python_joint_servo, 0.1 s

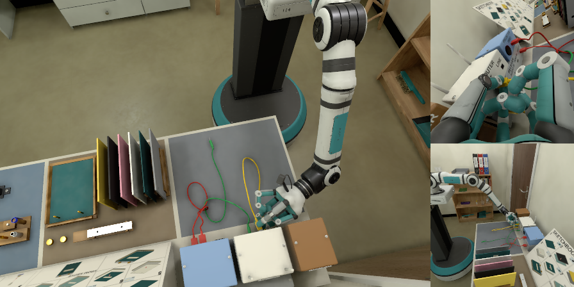R joints 5 83 62 -111 66 -34, 782 -276 96, 42 -90 -14, -8 12 -99, 11, tips 0 -7 146, 26 -8 108, 8 15 148, -7 14 149, 20 6 93. Torso joints 733. Base. Camera 867 -400 927, -40 4 -91, 19 98 -4
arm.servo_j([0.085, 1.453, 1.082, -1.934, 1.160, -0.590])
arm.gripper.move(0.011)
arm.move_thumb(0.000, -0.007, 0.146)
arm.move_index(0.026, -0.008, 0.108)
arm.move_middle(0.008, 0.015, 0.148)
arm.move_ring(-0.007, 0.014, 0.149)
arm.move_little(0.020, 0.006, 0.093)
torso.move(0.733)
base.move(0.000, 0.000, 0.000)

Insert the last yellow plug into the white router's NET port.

arm.servo_j([0.094, 1.425, 1.117, -1.957, 1.115, -0.561])
arm.gripper.move(0.000)
arm.move_thumb(0.000, 0.006, 0.138)
arm.move_index(0.026, -0.008, 0.109)
arm.move_middle(0.007, 0.010, 0.146)
arm.move_ring(-0.003, 0.003, 0.143)
arm.move_little(0.020, 0.007, 0.093)
